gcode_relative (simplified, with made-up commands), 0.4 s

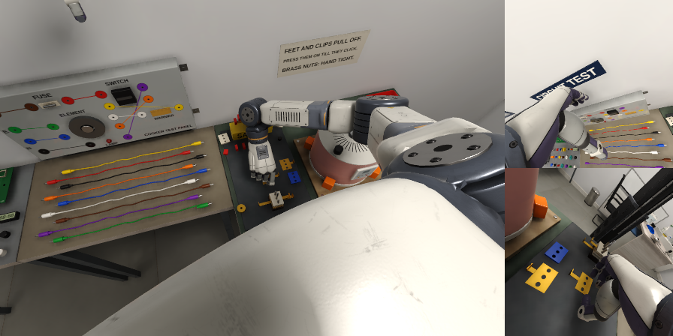R 401 -287 805, 3 3 -100, -95 32 -2, 23, tips 16 21 106, 16 74 108, 6 43 73, -10 40 65, -21 39 59. L 624 -35 1322, 0 0 -100, -100 0 0, 96, tips 15 12 123, 21 -106 124, 4 -106 125, -13 -107 122, -28 -104 102. Base. Head -34 60. Camera 105 -37 1522, 41 -28 -87, -56 -83 0

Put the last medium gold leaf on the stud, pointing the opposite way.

T1 G91 G1 X-7.2 Y2.2 Z0.3 A-0.9 B0.6 C0.2 S25.4
T1 M100 (index) 0.2 -1.3 0.1
T1 M100 (middle) 0.0 0.0 1.6
